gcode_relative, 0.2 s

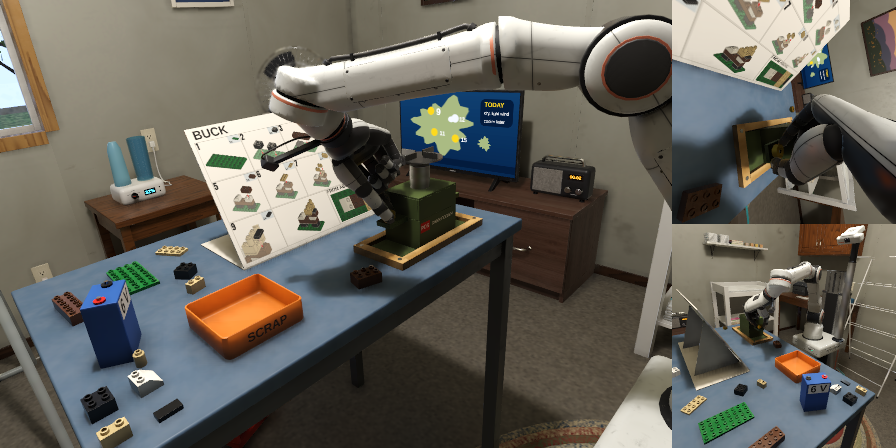R 604 89 97, -38 -32 -87, 64 -77 0, 14, tips 21 40 176, 22 88 178, 9 62 105, -14 57 93, -31 55 84. Base. Camera 57 679 398, 71 -60 -37, -67 -74 -9

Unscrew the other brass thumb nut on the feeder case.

G91 G1 X-0.1 Y0.5 Z-0.4 A0.2 B0.0 C8.2 S8.6
M100 (thumb) 0.4 5.1 -0.5
M100 (index) 0.4 -2.0 -1.2
M100 (middle) 0.2 -0.3 -0.9
M100 (ring) 0.0 0.8 -1.5
